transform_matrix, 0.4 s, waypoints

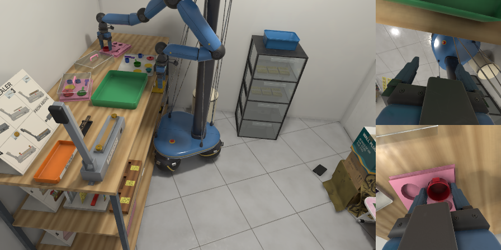R 666 -235 38, 0 0 -100, 97 -26 0, 62. L 150 216 51, 0 0 -100, 0 -100 0, 94. Base. Camera -105 1597 890, 4 -76 -65, -99 -10 6
right matrix: 0.256 0.967 -0.003 0.666 0.967 -0.256 0.001 -0.235 0.000 -0.003 -1.000 0.038; gripper: 0.062
left matrix: 1.000 0.000 0.000 0.150 0.000 -1.000 0.000 0.216 0.000 0.000 -1.000 0.051; gripper: 0.094
base: 0.000 0.000 0.000

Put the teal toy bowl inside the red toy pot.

right matrix: 0.256 0.967 -0.003 0.664 0.967 -0.256 0.001 -0.234 0.000 -0.003 -1.000 0.053
left matrix: 1.000 0.000 0.000 0.149 0.000 -1.000 0.000 0.216 0.000 0.000 -1.000 0.051
